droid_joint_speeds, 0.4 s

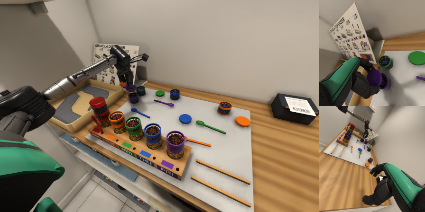R joints 95 78 -73 78 134 -83 -65, 497 -388 214, 9 24 -97, 36 90 25, 69, tips 15 5 124, 24 89 125, 6 89 126, -10 40 66, -21 40 59. L joints 78 66 -62 83 50 -80 59, 590 492 108, -1 0 -100, -70 -71 1, 49, tips 14 -15 124, 25 -79 125, 5 -79 125, -10 -42 56, -22 -41 51. Torso joints 234. Base. Head 29 31. Camera 139 43 438, 67 41 -61, 48 -88 -7

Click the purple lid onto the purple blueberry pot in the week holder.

[0.00, 0.00, 0.00, 0.00, 0.00, 0.00, 0.00, 0.28, 0.000, 0.000, 0.000, 0.000, 0.000, 0.000, 0.000, 0.000, 0.000, 0.000, 0.000, 0.000, 0.000, 0.000, 0.000, -0.14, 0.00, -0.03, 0.03, -0.05, 0.12, 0.10, 0.64, 0.000, 0.000, 0.000, 0.000, 0.000, 0.000, 0.000, 0.000, 0.000, 0.000, 0.000, 0.000, 0.000, 0.000, 0.000, 0.000, 0.000, 0.000, 0.000, 0.00, 0.00]
